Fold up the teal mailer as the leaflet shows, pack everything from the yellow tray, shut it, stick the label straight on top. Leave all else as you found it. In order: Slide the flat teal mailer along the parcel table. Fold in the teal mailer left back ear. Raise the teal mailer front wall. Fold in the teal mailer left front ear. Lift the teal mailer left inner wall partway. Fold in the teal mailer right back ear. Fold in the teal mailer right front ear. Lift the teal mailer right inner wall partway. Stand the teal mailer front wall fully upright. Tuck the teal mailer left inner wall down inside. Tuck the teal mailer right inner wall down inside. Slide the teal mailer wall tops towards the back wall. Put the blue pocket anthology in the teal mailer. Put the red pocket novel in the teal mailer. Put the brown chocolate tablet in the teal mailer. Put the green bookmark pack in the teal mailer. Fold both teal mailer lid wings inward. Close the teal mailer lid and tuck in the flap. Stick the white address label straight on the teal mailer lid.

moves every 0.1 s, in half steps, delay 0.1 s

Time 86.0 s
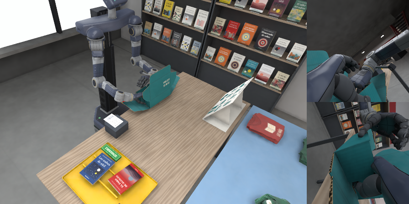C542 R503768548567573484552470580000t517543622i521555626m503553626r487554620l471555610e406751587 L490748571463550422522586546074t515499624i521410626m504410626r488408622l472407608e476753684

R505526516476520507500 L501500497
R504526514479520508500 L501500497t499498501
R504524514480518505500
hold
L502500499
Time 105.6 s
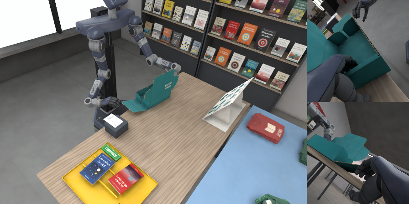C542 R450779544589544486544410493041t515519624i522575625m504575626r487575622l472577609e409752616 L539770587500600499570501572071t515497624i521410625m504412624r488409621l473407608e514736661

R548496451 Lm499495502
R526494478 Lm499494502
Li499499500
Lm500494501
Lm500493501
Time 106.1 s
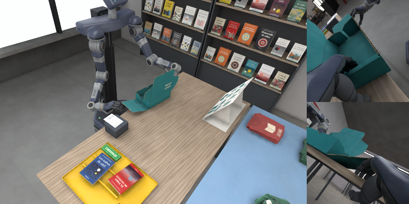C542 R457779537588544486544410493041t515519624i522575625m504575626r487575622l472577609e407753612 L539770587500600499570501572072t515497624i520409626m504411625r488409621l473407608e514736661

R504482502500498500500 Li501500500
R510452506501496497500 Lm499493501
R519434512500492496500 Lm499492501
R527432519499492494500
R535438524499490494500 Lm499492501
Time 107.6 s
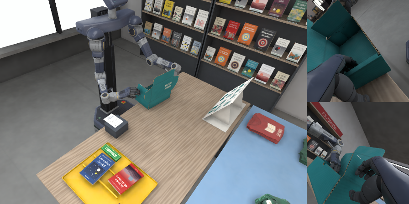C542 R486751553582553523551415515040t515519624i520573625m504575626r487575622l472577609e404753603 L539769587500600499570501572073t515497624i521409626m504408625r488409621l473407608e514736661

R527504503490476527500i501504501
R526506501488478530500
R525506504486480531500i500504501
R523506503485482530500 Lm500494501
R522506501484482528500
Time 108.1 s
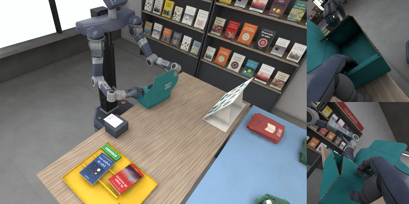C542 R492753553556577531567436537042t515519624i521578626m504575625r487575622l472577609e403750585 L539769587500600499570501572073t515497624i521409626m504408625r488409621l473407608e514736661

R522508501482484529500i500499499
R520508502480484530500i500498499
R518510503480486530500 Lm499495500
R517510502479486528500i500499500m499500500
R514512501479488528500 Lm499496500
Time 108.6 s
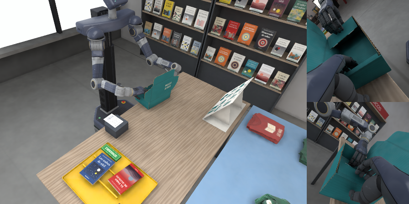C542 R496756553529593521574464557042t515519624i521576625m504576625r487575622l472577609e408745570 L539770587500600499570501572074t515497624i521409626m504407625r488409621l473407608e514736661

R512514500479490528500 Lm500496501
R508514502477492528500 Lm500497501
R505516501475496529500m500499501
R501512502481500523500
R497506499m500498501 Lm500497501
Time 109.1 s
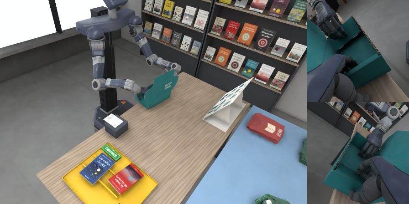C542 R497760553506600505577492564042t515519624i521575625m504577626r487575622l472577609e413739562 L539770587500600499570501572073t515497624i521409626m504408625r488409621l473407608e514736661

Li499501499m500498501
R498502501500500500500
hold
Rt500502500i500498500m501497499r500497500l500498500 Li500499500
R497506499498500504500t500504500i500495500m501498499r500494500l500496500 Lm500498501
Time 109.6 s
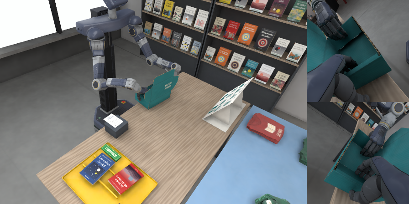C542 R497760552505600504577494564042t515519624i521575625m504576626r487575622l472577609e413739562 L539770587500600499570501572073t515497624i520410625m504408625r488409621l473407608e514736661

R494512497495500507500t500504500
R493514495493500509500t500504500i500501500m500499500r500499500l500496500 Lm500499501
R494514494493500509500t500503500l500495500
R494516494492500510500t500503500
R494516494493500509500t500503500l500495500
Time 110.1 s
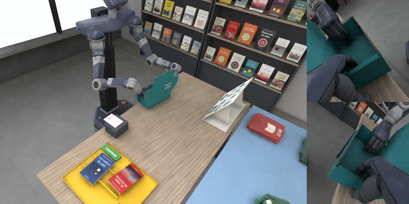C542 R496763551497600498577503564035t515524624i521575625m504575625r487573622l473570609e414738561 L539770587500600499570501572073t515497624i520409625m504408625r488409621l473407608e514736661

R494510497500500500500t500504500l500495500
R494502497508500490500l500497500
R495500496514502485500t500503500l500500499 Lm499500501
R495498496515502482500t500503500
R495498496515500482500t499503500
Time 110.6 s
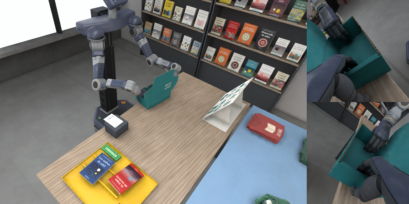C542 R495765551506600505576493564030t516529624i521575625m504575625r487573622l472569609e411740563 L539770587500600499570501572073t515497624i520409625m504408625r488409621l473407608e514736661

R496496498513500483500t499503500l500499500
R496496498515502482500t500503500l500499500 Lm500501501
R496498498515502482500
R495498496515502482500t501502499i500498500m500498500r500498499l500501500
R496498498515500482500t502516494i500490498m500495498r500496499e490504506 Lm500502501
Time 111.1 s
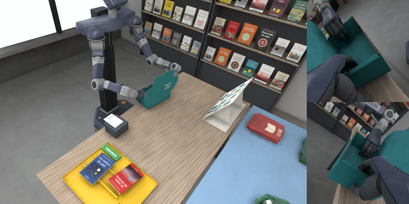C542 R495764550521596518574472562027t515532624i521575625m504574626r487573622l472572609e409743567 L539770587500600499570501572073t515497624i520409625m504408625r488409621l473407608e514736661

R496496498509500488500t503528488i499484496m500491497r501495499l500498500
R499496498t504532485i499483496m500491497r501494499
Rm500492498r501494499l500496500
Ri500485496
R501496502502502499500l501496500
Rr500494498l501496500
R501498502500502500500t503525489i499488497m500494499r500495499
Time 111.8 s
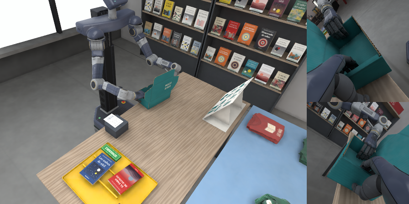C542 R494764550526594522572466561018t515536623i521569625m504570624r488571622l473572609e408743567 L539769587500600499570501572073t515497624i520409625m504409625r488409621l473407608e514736661

R502498503492502510500t501511496i500495499m500497499r500498500l500498500
R503498505482502520500t500499500i500501500m500501500r500501500l500501500
R504498507477502525500t500499500i500502500m500502500r500502500l500502500 Lm501501501
R504502507477500528500
R503504505478500529500
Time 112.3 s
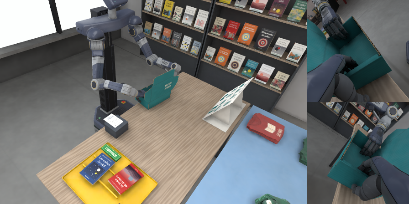C542 R495764550509599507576489564023t515533623i521571625m504572625r488573622l473573609e410741564 L539769587500600499570501572073t515497624i520409625m504409626r488409621l473407608e514736661

R503504505477500528500l499500500
R502502503483500519500
hold
Ri500498500
Rt501502499 Lm500502500
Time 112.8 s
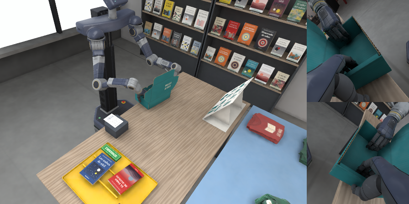C542 R495765550495600496576507564024t515534623i521572625m504573625r488573622l472573609e414738560 L539769587500600499570501572073t515497624i520409625m504409626r488409621l473407608e514736661

Rt500499500i500499500r500497500l501497500
Rt501512496i500493498m500496499r500495500
Rt503524490i499486496m500493498r500496499
Rt504530486i499483496m500491498r500494498 Lm500503501
hold
Rm501491498
Rt504529486i500483495l500499500
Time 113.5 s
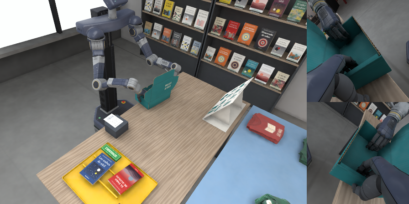C542 R495765550495600496576506564019t515536623i521569625m504571625r487571621l473570609e413738560 L539770587500600499570501572073t515497624i520409625m504409625r488409621l473407608e514736661

R498500501504502495500m501491497
R498498501509502488500
R498498501513500483500
R500496500513500483500t503525488i499485496m500492498r501496499l500498500
R500496500513500483500i499485495r501496499
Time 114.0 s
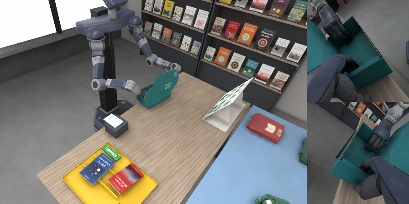C542 R494765550504600504577494564004t516546619i522564623m505566623r487567621l473569609e411740563 L539770587500600499570501572070t515497624i520409625m504414625r488409621l473407608e514736661

R498494501513500483500t502519491i499485495m500494499r500497500l500498500 Lm500497501
R498494501515500482500t502520491i499485495m500493498l500498499 Lm500496501
R500496500515500482500l500497499 Lm500495501
R499496498515500482500t502521490i499485495r500497499 Lm500494501
R499496498515502482500r500497499l500498500
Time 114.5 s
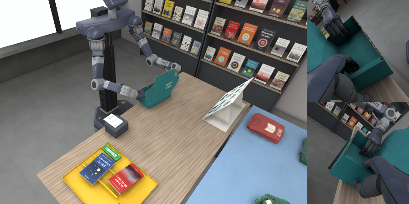C542 R494765550521596518573473563004t516544621i521562624m504564624r487566621l473569609e409743567 L539769587500600499570501572071t515497624i520409625m504413625r488409621l473407608e514736661

R499494498509502488500t502522489i499486495 Lm500493501
hold
R500494500502504496500 Lm500493501
hold
Lm501493502
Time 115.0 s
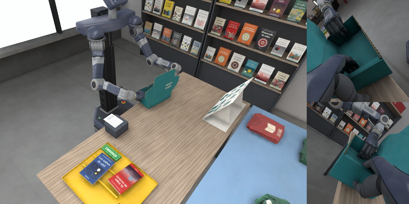C542 R494764550524595521572468562004t516543622i521561624m504563624r487565621l473570609e409743567 L539769587500600499569501572072t515497624i520409625m504410625r488409621l473407608e514736661

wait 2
R501498502493504504500
R504498502484502516500 Lm501493501
R505500504479502524500e507486477 Lm500493501
R504504507477502528500t502524488i499486494m500493497l501498500 Lm500493501
R504512507477502525500
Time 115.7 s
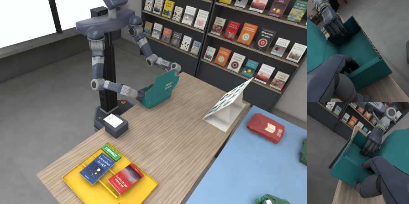C542 R494765550511599509576486564004t516543622i521562624m504563624r487565621l473568609e410740563 L539769587500600499569501572073t515497624i520409625m504409626r488409621l473407608e514736661

R504520507479500524500l500498500
R502522503485500518500
R499522503t504527486i500486496m500495499r500498500 Lm501495500
hold
R498522501 Lm501496500
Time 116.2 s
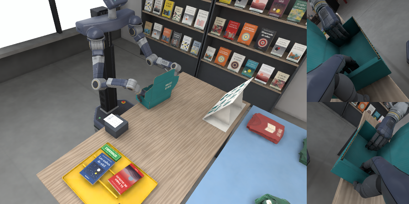C542 R495765550498600496577504564004t515543622i520561624m504563623r487564621l473565609e413738561 L539769587500600499569501572074t515497624i520409625m504407626r488409621l473407608e514736661

Rt503523488i500488496l500499500 Lt500496500i501504500m500499500r500503500l500506502
R499520503t501510496i500495498m500498499r500499500 L499504503t500488500i501513500m500510500r500511500l500516502
R499518503t500499500i499500500m500501500r500501500l500501500 L502500503t500487500i500514500m500512500r500512500l500516501
R499516503t500498500i499502500m500502500r500502500l500503500 L503494505t500488500i500513500r500512500l500511500
R498506504t500497500i500503500m500503500r500503500l500504500 L504490507t500490500i500510500m500512500r500511500l500503500
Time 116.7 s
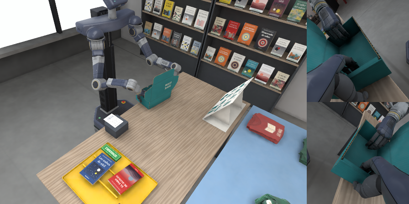C542 R495767550497600497577504564007t515541622i520562624m504564623r487565621l473565609e413739561 L539769587500600500570500572052t515486624i521422625m504415625r488420622l473423609e514736661

Rt500497500i500504500m500504500r500504500l500505500 L502488508t500492500i500504500m500512500r500505500l500503500
R496494505t500487501i500508501m500506501r500505500l500505500 L501486506t500498500i500503500m500510500r500505500
R497494502t500487502i500506501r500502500 L501488506t500498500m500505500
R498492501t500489502i501502501m500501502r500501501 L502486503t500497500i500502500m500500499
R500476500504500495500t500494501 L501470506497500502500t500499500i500501500m500501500
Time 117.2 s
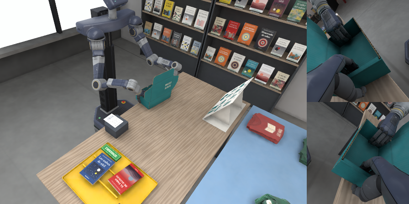C542 R495766550496600497577505564027t515528624i520570625m504570624r487570621l473572609e413739561 L540767589500600500570500572033t515478624i521429625m504429625r488429622l473427609e515735661

R502452499508500490500l499500500 L501448509494502506500t500496499i500502500m500502500
R502438499509500488500 L499436510493502509500t500501500i500500501m500501500
R502436499511498487500t500499500m500501500 L500436512492502510500t500501500
R486444492512496488500 L508444525492506510500i500499500
R467456487512492488500i500501500 L516454539491510508500
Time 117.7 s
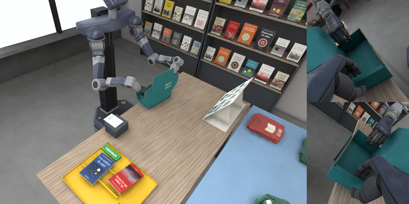C542 R495753550506600505576492565030t515524624i521569625m504570625r487570622l472572609e413736558 L540752591494600494571509570031t515476624i521430626m504430625r488430622l473427609e518732661

R471482489507494491500 L512482532492508507500
R486510496 L504510514498502504500
R496528500 L499528503
R500530500 L500530500
R498526501501500502500m500500501 L498520501
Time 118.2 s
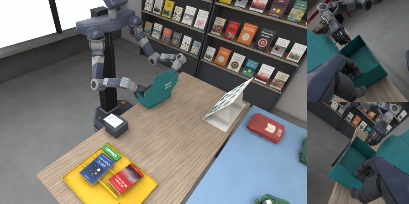C542 R491751548512599509573485567031t515524624i521570625m504570624r487570622l472572609e411738560 L542751596490599490573514567032t515476624i521430625m504430624r488430622l473427609e518733663

Lm500500501
Rm500500502 Lm500500502
L501516502
Rm500500503 Lm500500503
Ri499500500
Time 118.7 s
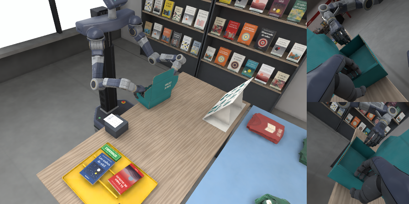C542 R491752548513599510573484567031t515524624i521570625m504570623r487570622l472572609e411738560 L542752596490599489573515567031t515476624i521430625m504430624r488430622l473427609e518733663

Rm500501503 Lm500500503
Rm500501504
Lm500500503
Li500501501
Rm500501504
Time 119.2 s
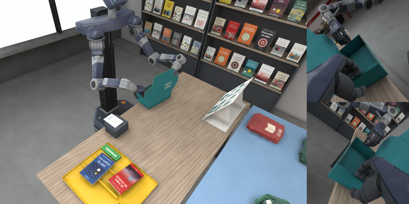C542 R491751548513599510573483567031t515524624i520570625m504570624r487570622l472572609e411738560 L542752596490599489573515567031t515476624i521430625m504430625r488430622l473427609e518733663

Ri501500500
Rm501502504 Lm500499502
Rm501502504 Li500500499
R510520489e505490488 L509516495
R526518473498498508500m500502504 L522514482504498500500
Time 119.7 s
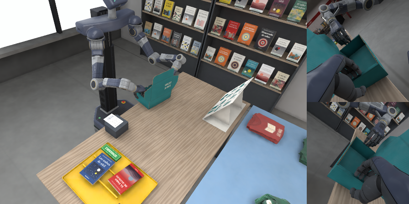C542 R491751548513599510572483567030t515524624i521570625m505569625r487570622l472572609e411737559 L542752596489599489573516566031t515476624i521430626m504430625r488430622l473427609e519732663

R543518459497496506500m499503504 L536512470503494498500m499499502
R552520451499494505500m499503504 L543512466503490498500
R551520456499492505500m499502503 L540510470504490500500
R547518458498492504500 L539510472503488498500m500502499
R547510458497492502500m498500500 L539508472501488497500m500505498
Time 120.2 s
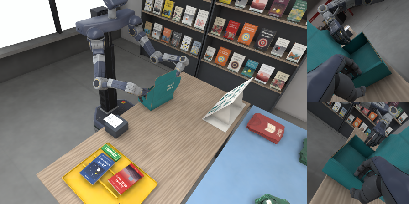C542 R503753538511599511568485571034t515524624i522573625m504574629r487570622l472572609e423726550 L551752588489599489569515571034t515476624i521430625m504426628r488430622l473427609e524725657

R547504458497492502500i499496500 L538508473501488497500m500506498
R542498461497494502500i499495500m499499499 L530500480503490498500m500507498
R536490467498494501500i499494499m501496496 L520486491i499500501m500507498
R525474479i499493499m501498497r500500499 L508472498501496497500m500508497
R506452494497498499500i500493499m501497497 L499458503
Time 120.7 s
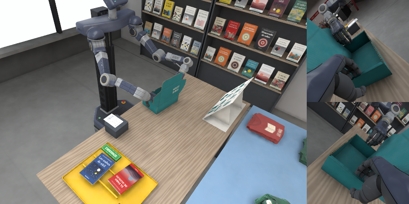C542 R514752528509599512563485576033t515524624i521572626m503572627r487570622l472572609e436712545 L559750582491599490564514576033t515476624i521430626m504428626r488430622l473427609e527718654

R495452503i500497500 L496462505i500500499
Ri501502500r500500501 L496480505m500498501
Lm500496501
Li501500500
hold
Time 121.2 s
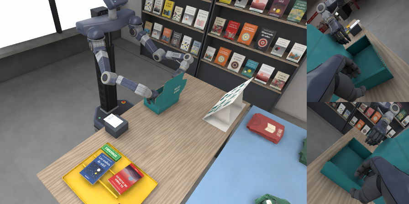C542 R514745528509599511563486577031t515524624i521569625m504570625r487570622l472572609e436711545 L559745582492599489563514576031t515476624i521430625m504431625r488430622l473427609e528717654

hold
R497496502 L497498502
R496496505
R498498504
hold
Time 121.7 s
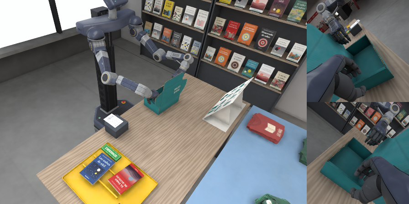C542 R514745528509599510563486577031t515524624i521570625m504570625r487570622l472572609e436711545 L559744582492599489563514576031t515476624i521430625m504430625r488430622l473427609e528717654

hold
hold
R465474511t500491500i500509500m500509500r500509500l500508500e468512493 L488474535t500509500i500491500m500491500r500490500l500491500
R434452518500504500500t500482500i500518500m500517500r500516500l500518500 L480452565500496500500t500518500i500482500m500483500r500486501l500483500
R432444514502516496500t500476500i500524500m500519501r500524499l500519498 L484444572496484500500t500524500i500476500m500481501r500479500l500481498e494536545
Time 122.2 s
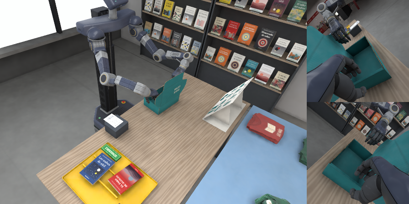C542 R508740529509599510564486576047t515516624i521578625m504578625r487578622l472582610e429715544 L557739589492599489562514577048t515484624i521421625m504422625r488421622l473417610e527721658

R449448509503526494500t500474500i499522501m500523501r500526499l501518495 L494448561494474501500t500522500i500476500m500476501r500478500l500483495
R469458499502532492500t500480499i500519499m500521500l501512495 L506460543492468502500t500518499m500479500r500482499l499486494
R486468492504536491500 L513470527492466502500t500512498l499490495
R492472491505536493500r500505500l499507496 L515472521492466502500i500496499r500492499
R491470493504534491500 L512470521491464501500r500495500
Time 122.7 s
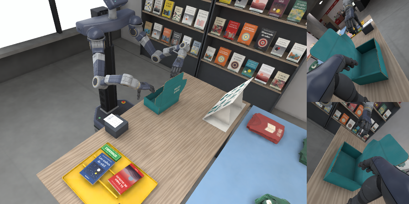C542 R500729529519598509582479553096t515489623i521605625m504606626r487605621l473600604e418723546 L559729599495598480537521590096t515511623i521397625m504394625r488397621l472397603e524729666

R491470493502534492500 L513470522491464501500t500501500l500498499
R491472493502536492500 L513470522491466501500
R491472493502536492500 L515472521491466501500
R490472492502534492500e481516511 L514472520491464501500
R493472492501534490500e483514510 L512472521491464501500
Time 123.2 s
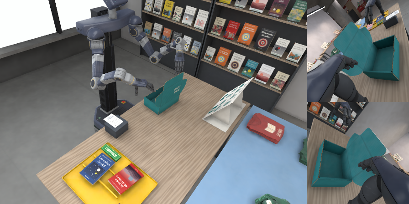C542 R499721526529596503593471523096t515488623i521605624m504606625r487607621l473601604e412729550 L564721604503596471505529596096t515512623i521395625m504394625r488393622l472395602e520734669

R493470492501536490500 L512470521490464499500
R491470493504536491500 L512472521491464501500
R491470493504534491500 L514472520491466501500
R493472495502534492500 L514472520491466501500
R493472492502536492500 L512472521491464501500
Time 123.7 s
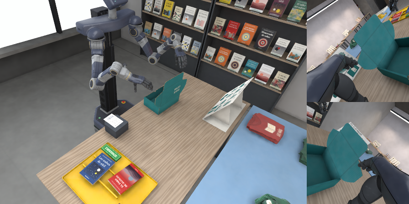C542 R497713523537593494592463491096t515488623i521605624m504606625r487607622l473601604e410732553 L568713609513593466473537589096t515512623i521395625m504394625r488393622l472395602e516737670

R493472492502536492500 L512470521491464501500
R493474495502532492500 L511472519491468501500
R495482499500520496500 L506482510495480499500
L502494503
R501500502500500500500
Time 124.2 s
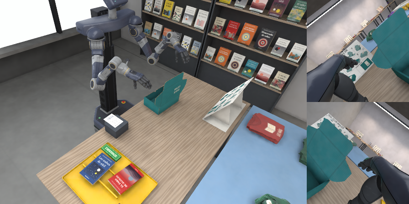C542 R496708522539591486586458469096t515488623i521605624m504606625r487607622l473601604e411734555 L571707613522591464454542578096t515512623i521395625m504394625r488393622l472395602e515738670

hold
hold
R497496502
R497488502e498488497 L497490502e500490500
R498476501e497476499 L498476501e500476500
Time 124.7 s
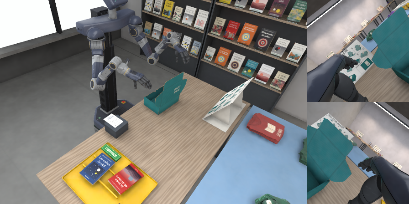C542 R496707521539591486586458470096t515488623i521605624m504606625r487607622l473601604e411733554 L571707612521591464454542578096t515512623i521395625m504394625r488393622l472395602e515737670

R499462503e500464500 L499462503e500462500
R499452503e501456497 L499454503e503456498
R499444503e504450491 L498444504e510450497
R498450501e503454494 L498450501e506454499
R498458501e502458499 L498458501e502458499
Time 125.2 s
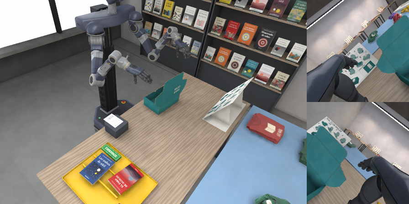C542 R496695522539591486586458470096t515488623i521605624m504606625r487607622l473601604e411721553 L571694612522591464454542578096t515512623i521395625m504394625r488393622l472395602e516725669

R498460501e501460502 L498460501e499460498
R497458502e501460502 L498458501e500458500
R497458502e501460502 L498458501e500458500
R499460503e500460500 L498460504e500460500
R499462503e500462500 L498462504e499462498
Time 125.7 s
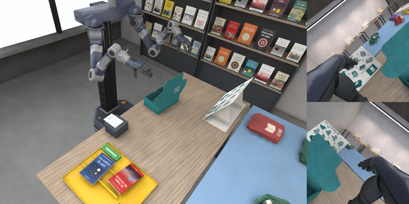C542 R496684522539591486586458470096t515488623i521605624m504606625r487607622l473601604e411710553 L571683612522591464454542578096t515512623i521395625m504394625r488393622l472395602e516714669

R498460501e500462500 L499460503e500460500
R498458501e500460500 L498458501e500458500
R499458503e500458500 L498458501e500458500
R499464503e499462503 L498462501e496462500
R498474501e498470508 L499474503e492468502
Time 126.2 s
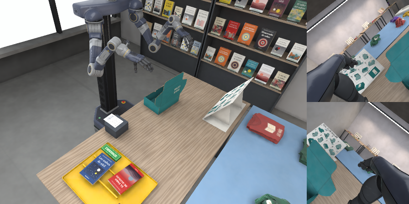C542 R496673522539591486586458470096t515488623i521605624m504606625r487607622l473601604e411699554 L571673612522591464454542578096t515512623i521395625m504394625r488393622l472395602e516703669

R497486502e499484505 L499488503e494484501
hold
L498498501
hold
hold
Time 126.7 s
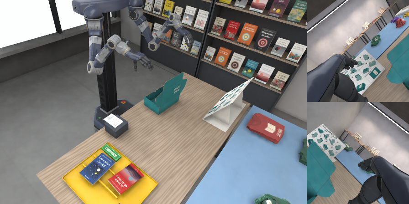C542 R496672521539591486586458470096t515488623i521605624m504606625r487607622l473601604e410697554 L571671612522591464454542578096t515512623i521395625m504394625r488393622l472395602e515701670

hold
hold
B502496500
B505490500
B508483500
B510477500
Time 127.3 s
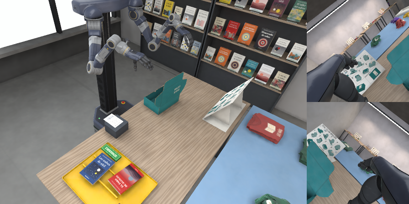C542 R496671518539591486586458470096t515488623i521605624m504606625r487607622l473601604e409697550 L570671609521591464454542578096t515512623i521395625m504394625r488393622l472395602e514701665

B513471500
L494498497500500500500 B515465500
B518460500
B520455500
B522451500
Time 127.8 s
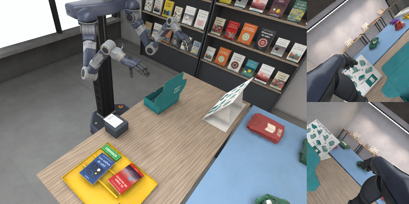C542 R489671497539591486586458470096t515488623i521605624m504606625r487607622l473601604e404697529 L564671588521591464454542578096t515512623i521395625m504394625r488393622l472395602e508701645

B524447500
B525443500
B527440500
B528438500
B529436500
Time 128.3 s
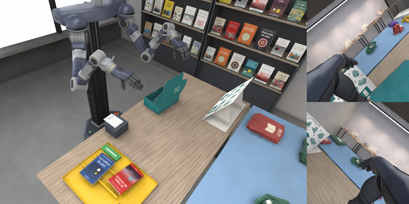C542 R480671463539591486586458470096t515488623i521605624m504606625r487607622l473601604e394697496 L555671554521591464454542578096t515512623i521395625m504394625r488393622l472395602e499701611

L498498501 B529434500
B529434500
B529434500
B529435500
R499498503 B529436500
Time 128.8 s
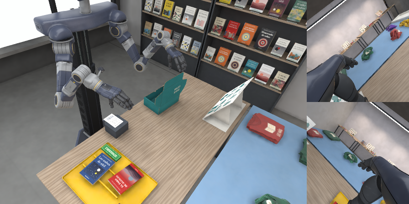C542 R470672425539591486586458470096t515488623i521605624m504606625r487607622l473601604e384697458 L544671516521591464454542578096t515512623i521395625m504394625r488393622l472395602e488701573

B528438500
B526441500
B525444500
B524448499
B522452500
